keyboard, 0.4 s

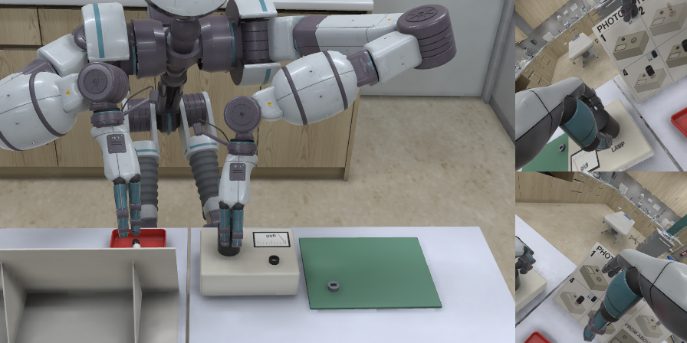R -222 949 1198, 0 100 0, 25 0 -97, 119, tips 21 -14 152, 30 130 154, 6 130 155. L -13 1066 1281, -2 100 1, -4 -1 100, 57, tips 22 -19 154, 30 -97 154, 6 -97 154. Camera 1935, 3 58 82, 100 -5 0

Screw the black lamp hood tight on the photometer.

L> d3 s2 q44
